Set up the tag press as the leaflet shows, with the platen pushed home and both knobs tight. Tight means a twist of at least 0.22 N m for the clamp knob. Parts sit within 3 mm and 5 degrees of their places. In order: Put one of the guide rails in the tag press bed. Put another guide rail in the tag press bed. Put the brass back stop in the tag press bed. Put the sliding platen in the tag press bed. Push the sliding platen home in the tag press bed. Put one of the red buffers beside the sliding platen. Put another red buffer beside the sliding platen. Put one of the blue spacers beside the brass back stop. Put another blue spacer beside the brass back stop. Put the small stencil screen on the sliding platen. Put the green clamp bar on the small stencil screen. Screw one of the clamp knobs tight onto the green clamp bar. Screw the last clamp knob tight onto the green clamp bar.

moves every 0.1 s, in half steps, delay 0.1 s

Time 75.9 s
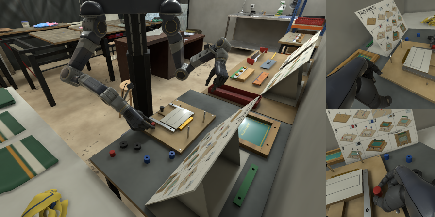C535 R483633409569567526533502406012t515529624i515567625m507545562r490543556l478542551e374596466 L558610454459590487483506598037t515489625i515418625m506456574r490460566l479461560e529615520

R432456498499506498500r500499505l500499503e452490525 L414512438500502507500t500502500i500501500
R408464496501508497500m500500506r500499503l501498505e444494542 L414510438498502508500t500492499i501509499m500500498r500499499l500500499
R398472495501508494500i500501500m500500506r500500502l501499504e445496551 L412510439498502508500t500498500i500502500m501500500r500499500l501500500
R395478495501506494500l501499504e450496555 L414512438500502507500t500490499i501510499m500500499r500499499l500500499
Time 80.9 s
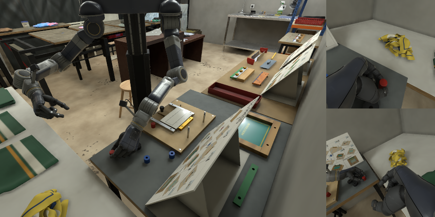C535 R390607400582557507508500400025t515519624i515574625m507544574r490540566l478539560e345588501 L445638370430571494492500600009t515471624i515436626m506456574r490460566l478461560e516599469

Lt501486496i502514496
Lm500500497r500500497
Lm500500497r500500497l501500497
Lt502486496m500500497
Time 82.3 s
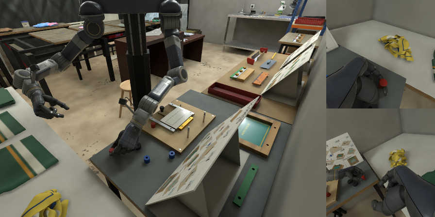C535 R390607400582557507508500400025t515519624i515574625m507544574r490540566l478539560e345588501 L445635371430571494492500600007t515469624i516438625m507456563r490459557l478460551e517599469

R502498503 L549438552500496500500e542526540
L566466572500494500500e541540566
L575490583501494502500r500498499
L576498584501494502500
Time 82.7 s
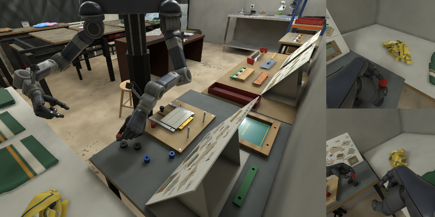C535 R390607401582557507508500400025t515519624i515574625m507544574r490540566l478539560e345589501 L454623380430571491488500599008t515469624i515438625m507455563r490458556l478459551e525605479

L576500584500494500500
L576500584500494500500
L576500584500494500500
L576500584502494499500
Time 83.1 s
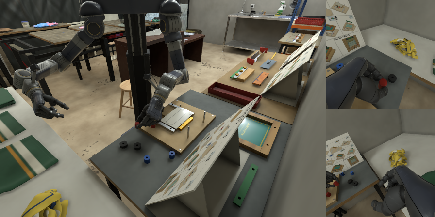C535 R390607401582557507508500400025t515519624i515574625m507544574r490540566l478539560e345589501 L471622398430571487482501598008t515469624i515438625m507455563r490457555l478459550e524614501

L576500584503494501500
L576500584501496502500
L576500584500496500500
L576502584502494499500
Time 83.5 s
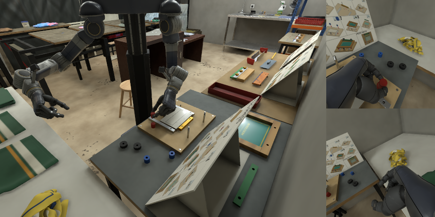C535 R390607401582557507508500400025t515519624i515574625m507544574r490540566l478539560e345589501 L488622416431570483477500597008t515469624i515438625m507455563r490457555l478459550e510618521

L576502584502494499500
L576500584500494500500
L576500584500496500500
L576500584500496500500
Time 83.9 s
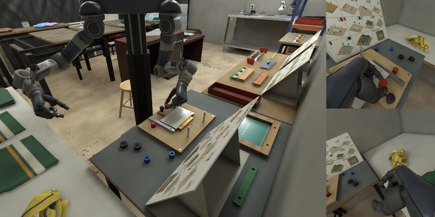C535 R390607401582557507508500400025t515519624i515574625m507544574r490540566l478539560e345589501 L504622433432571479471500596008t515469624i515438625m507455563r490457555l478459550e493616530

L573504579501494502500
L564512568501496502500
L545526550500498500500
L522536524e486496490
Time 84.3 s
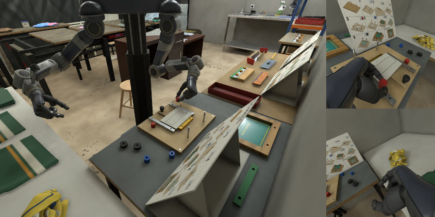C535 R390607401582557507508500400025t515519624i515574625m507544574r490540566l478539560e345589500 L519623450433571476467500594008t515469624i515438625m507455563r490457555l478459550e487614528

L507532507
L504516502
hold
hold
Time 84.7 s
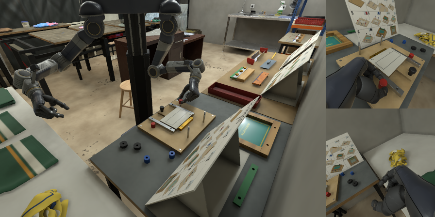C535 R390607400582557507508500400025t515519624i515574625m507544574r490540566l478539560e345588500 L522629453433571476467500594008t515469624i515438625m507455563r490457555l478459550e485614527

L501500502
L501504502502500503500
L503510501503500505500
L503512501
L501510502
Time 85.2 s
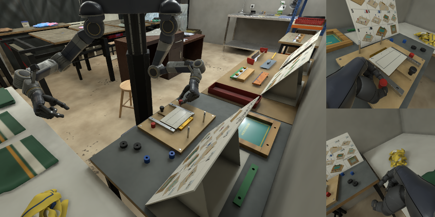C535 R390607401582557507508500400025t515519624i515574625m507544574r490540566l478539560e345588500 L522630453432570477467498594008t515469624i515438625m507455563r490457555l478459550e486614527

L501510502
L501510502
L501512502
L501512502
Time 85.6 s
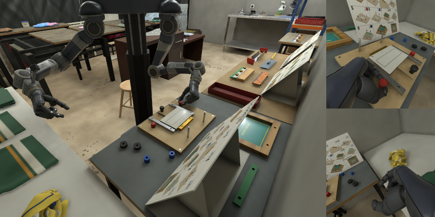C535 R390607401582557507508500400025t515519624i515574625m507544574r490540566l478539560e345588500 L522632453432570477467498594008t515469624i515438625m507455563r490457555l478459550e486614527

L501510502
L501506502
hold
hold
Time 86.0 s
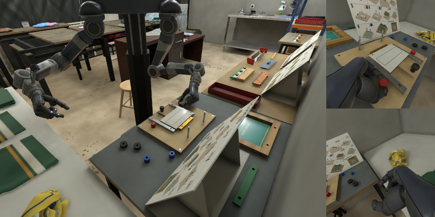C535 R390607401582557507508500400025t515519624i515574625m507544574r490540566l478539560e345588500 L522634453432570477467498594007t516469624i516438625m507455563r490457555l478459550e485614527

Lt500493498i501508497
Lt500499500i500501500
Lt500501500i500499500
Lt500502500i500497500
Lt500503500i500497500
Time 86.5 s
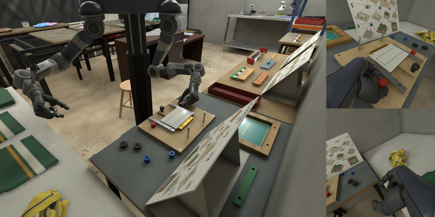C535 R390607401582557507508500400025t515519624i515574625m507544574r490540566l478539560e345588500 L522634453432570477467498594009t516470624i515436625m507455563r490457555l478459550e485614527

Lt500506500i500493500m500500502r500501501l500501501
Lt500514500i500486500m500501506r500501502l500501503
Lm500502507r500502506l501502506
Lt499509500m500501507r500501504
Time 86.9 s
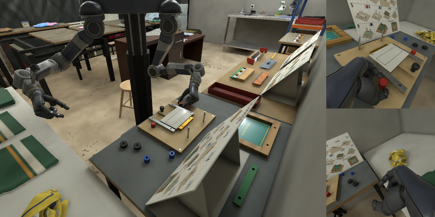C535 R390607401582557507508500400025t515519624i515574625m507544574r490540566l478539560e345588500 L522634453432570477467498594019t516477624i515429625m507455565r490457556l478459551e485614527

Lm500500506r500502506
L501498502i499497500r500501505l500500502
Li500496500l500500502
hold
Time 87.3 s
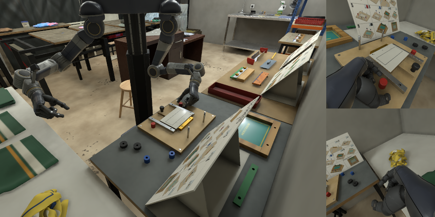C535 R390607401582557507508500400025t515519624i515574625m507544574r490540566l478539560e345588500 L522634453432570477467498594031t515485624i515423625m507456573r490460563l479461557e485614527

Li500496501r500500501l500500502
L502490499m500500501r500500501
L500470496l501500501
L490458480500496500500
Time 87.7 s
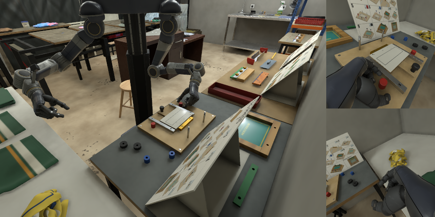C535 R390607401582557507508500400025t515519624i515574625m507544574r490540566l478539560e345588500 L522634453432570477466498594032t515486624i515421626m507456574r490460566l478461559e485614527

L474466448500490500500i501499500
L462480420500486500500i500502499
L456490407500484500500
L454498404499482498500i500501500
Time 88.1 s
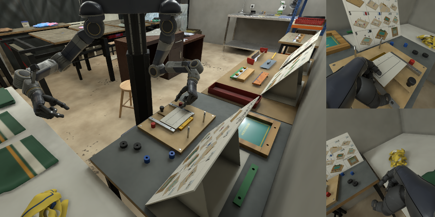C535 R390607401582557506508500400025t515519624i515574625m507544574r490540566l478539560e345588500 L517627442434570474461498592033t515486624i515420626m507456575r490460566l479461559e488614529

L454500404497482499500
L454498404497482499500
L456498403499482498500
L455498401499482498500
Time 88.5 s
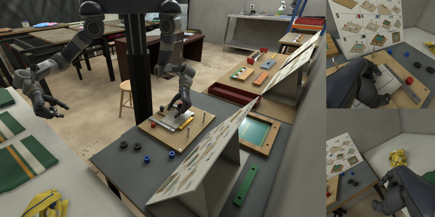C535 R390607401582557506508500400025t515519624i515574625m507544574r490540566l478539560e345588501 L507626420438570466450498587032t515486624i515420626m507456575r490460566l479461559e497616529

L455500401497480499500
L454500404497480499500
L454498404499482498500e589482397
L455498401499482498500e569472384
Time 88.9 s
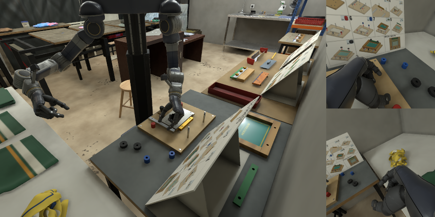C535 R390607401582557506508500400025t515519624i515574625m507544574r490540566l478539560e345588501 L497627398443570458439498579032t515486624i515420626m507456575r490460566l479461559e517617515

L456498400497480499500
L455496401497482499500
L455494405499482498500
L461498418500484500500
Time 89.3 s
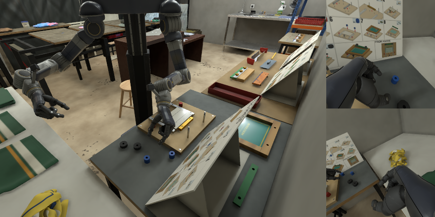C535 R390607400582557507508500400025t515519624i515574625m507544574r490540566l478539560e345589501 L487627376449571451430499571032t515486624i515420626m507456575r490460566l479461559e526610491

L476510447498488501500
L491516475
L502510492
hold
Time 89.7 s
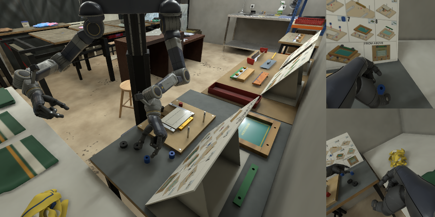C535 R390607400582557507508500400025t515519624i515574625m507544574r490540566l478539560e345589501 L480629363454571447424500565032t515486624i515420626m507456575r490460566l479461559e521604477

hold
hold
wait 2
L501500502
hold
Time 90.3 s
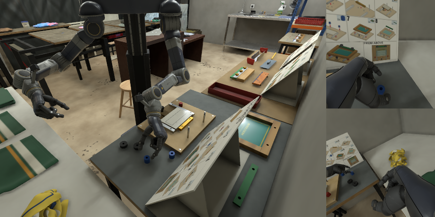C535 R390607401582557507508500400025t515519624i515574625m507544574r490540566l478539560e345589501 L481629363454571446424500565032t515486624i515420626m507456575r490460566l479461559e521604477

hold
L504510502t500498500i500503500
L504522502t500495500i500505500
L502528503i500505500e502498499
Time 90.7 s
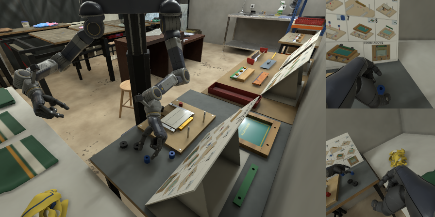C535 R390607401582557507508500400025t515519624i515574625m507544574r490540566l478539560e345589501 L481630363454571446424500565032t515485624i515421626m507456575r490460566l479461559e521604477

L501528502t500496500i500505500
L503526501t500497500i500506500
L500522504t500497500i500506500
L500512504t500497500i500506500
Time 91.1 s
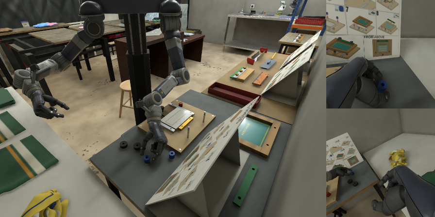C535 R390607401582557507508500400025t515519624i515574625m507544574r490540566l478539560e345588501 L481637363454571446424500565023t515480624i515427626m507456575r490460566l479461559e521604478

Lt500496500i500506499
Li500506500
Lt500496500i500505500
Lt500496500i500504500
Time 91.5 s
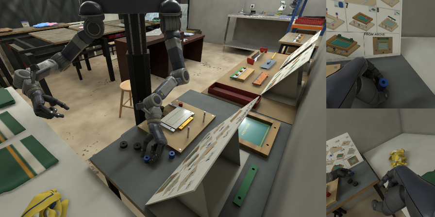C535 R390607401582557507508500400025t515519624i515574625m507544574r490540566l478539560e345588501 L481638363454571446424500565016t515477624i515435625m507456575r490460566l479461559e521605478

Lt500496500i501506500
Lt500496500i501505500
Lt500499500i500502500
Lt500494499i500506498m500500499r500500499l500500499
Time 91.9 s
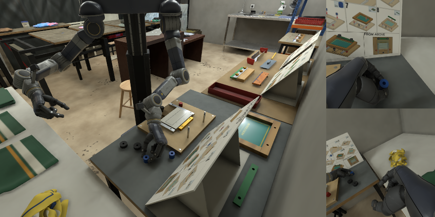C535 R390607401582557507508500400025t515519624i515574625m507544574r490540566l478539560e345588501 L481638363454571446424500565011t515474624i516439626m507456575r490460566l479461559e521605478

Lt500488497i501511496m500500497r500500497l500500497
Lt501485496i502513495
Lm500500497r500500497
L504494502t501484496i502514495m500500497r500500497l501499498
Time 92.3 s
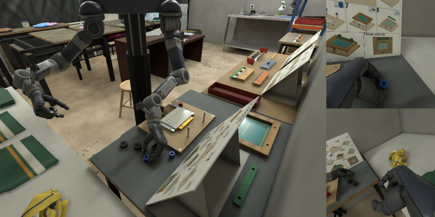C535 R390607401582557507508500400025t515519624i515574625m507544574r490540566l478539560e345588501 L481638363454571446424500565009t515473624i516441625m507456572r490460564l479461557e521605478

L507478507m500500497l501499498
L514462519m500500497r500500497l501499498
L532462548t502485496m500500497r500500497l500500498
L551470574
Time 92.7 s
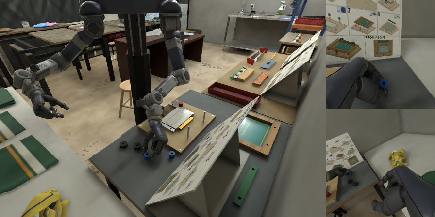C535 R390607400582557507508500400025t515519624i515574625m507544574r490540566l478539560e345588501 L482634365454571446424500565009t515472624i516440625m507456569r490460561l479460555e522605480

L564474587500500500500m500500497r500499497l500500498
L570474586
L574476581m500500497l500499498e494528589
L578476579e482522584
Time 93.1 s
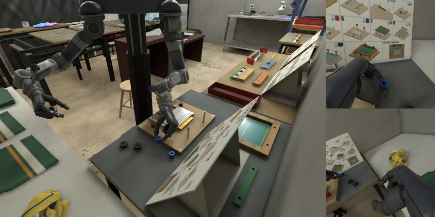C535 R390607401582557507508500400025t515519624i515574625m507544574r490540566l478539560e345588501 L495628382454571446424500565009t516472624i516440625m507456566r490459558l479460552e524613499

L582476574m500499498r499499499l500499499
L584476570
L589476567
L591476563r500499499
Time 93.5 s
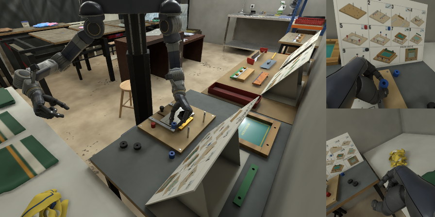C535 R390607401582557507508500400025t515519624i515574625m507544574r490540566l478539560e345589501 L512622398454570446424500565009t516472624i516440625m507455563r490458556l478459551e517617516

L593478558
L595478554
L596478548
L591480544
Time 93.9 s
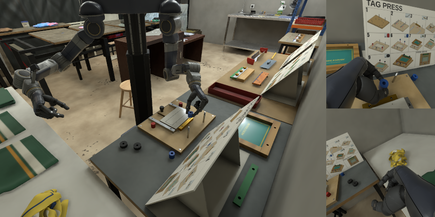C535 R390607401582557507508500400025t515519624i515574625m507544574r490540566l478539560e345589501 L532617410454570446424500565010t516472624i516440625m507455563r490457556l478459551e510618521

L570492532
L542504518
L518506510
L505502504
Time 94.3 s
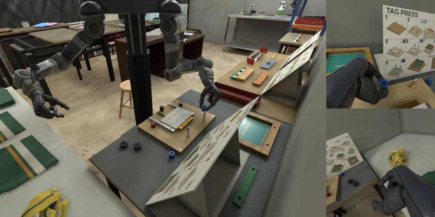C535 R390607401582557507508500400025t515519624i515574625m507544574r490540566l478539560e345589501 L547616417454570446424500565010t516472624i516440625m507455563r490457556l478459551e513618520

hold
hold
hold
L501500502
L503504501
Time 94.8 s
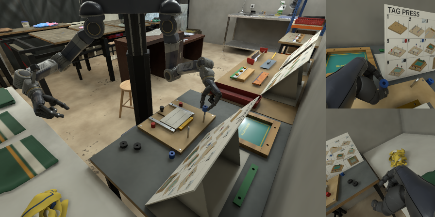C535 R390607401582557507508500400025t515519624i515574625m507544574r490540566l478539560e345589501 L547616417454571446424500565010t516472624i516440625m507455563r490457556l478459551e513618520

L504508500
L504510500498500501500
L503512501
L501512502
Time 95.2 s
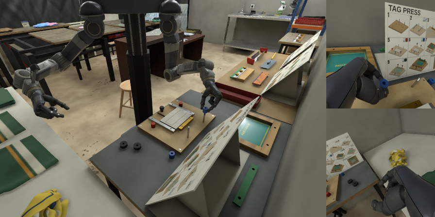C535 R390607401582557507508500400025t515519624i515574625m507544574r490540566l478539560e345589501 L548618417454570446424500565010t516472624i516440625m507455563r490457556l478459551e512618520

L499508503
hold
hold
hold
L502516503
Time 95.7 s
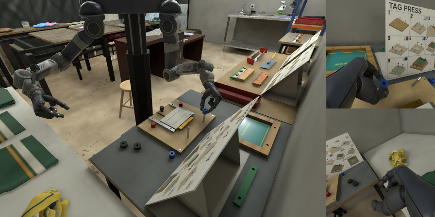C535 R390607401582557507508500400025t515519624i515574625m507544574r490540566l478539560e345589501 L548619417454570446424500565010t516472624i516440625m507455563r490457556l478459551e511618520

L502532503
L501540502
L501542502
L501540502
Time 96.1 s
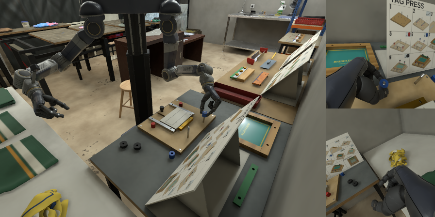C535 R390607401582557507508500400025t515519624i515574625m507544574r490540566l478539560e345589501 L548625417454570446424500565010t516472624i516440625m507455563r490457556l478459551e509618521

L501536502
L502526503
L502516503
L501508502
